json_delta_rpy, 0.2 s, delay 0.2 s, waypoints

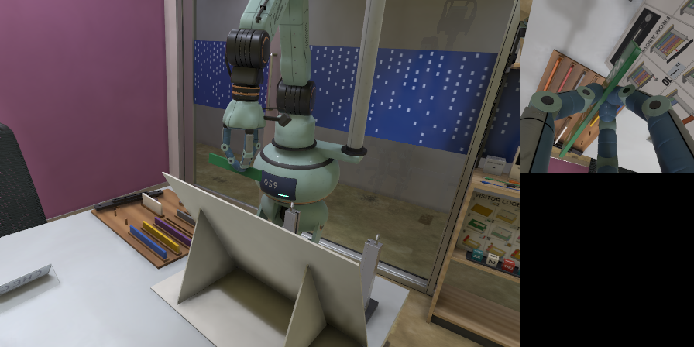R 421 81 260, -1 -1 -100, 99 -14 0, 1, tips 0 -13 146, 5 4 146, -6 4 146. Base. Camera 994 461 491, -82 -47 -34, -52 85 7

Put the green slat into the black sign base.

{"arm": {"position": {"x": -0.6, "y": 50.8, "z": -1.0}, "rotation": {"roll": 0.7, "pitch": -0.1, "yaw": -2.8}, "grip": 0.11, "thumb": {"thumb_x": 0.0, "thumb_y": 18.9, "thumb_z": -10.9}, "index": {"index_x": -23.7, "index_y": -14.1, "index_z": -18.8}, "middle": {"middle_x": 21.9, "middle_y": -12.9, "middle_z": -17.8}}, "base": {"forward": -0.7, "left": -0.4, "turn_left": 0.0}}
